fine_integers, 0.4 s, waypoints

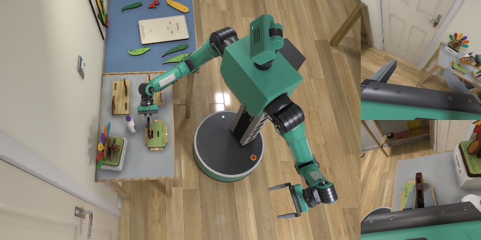R 574 -189 141, 40 71 -58, 87 -49 -1, 12. L 319 521 403, 82 -35 -45, -29 -94 20, 110. Base. Camera 776 442 1734, -22 -33 -92, -85 53 1
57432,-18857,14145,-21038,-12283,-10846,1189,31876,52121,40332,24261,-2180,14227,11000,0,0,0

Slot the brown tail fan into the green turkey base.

57454,-17691,11345,-20960,-12227,-10865,25,31872,52048,40383,24257,-2191,14242,11000,8,20,7
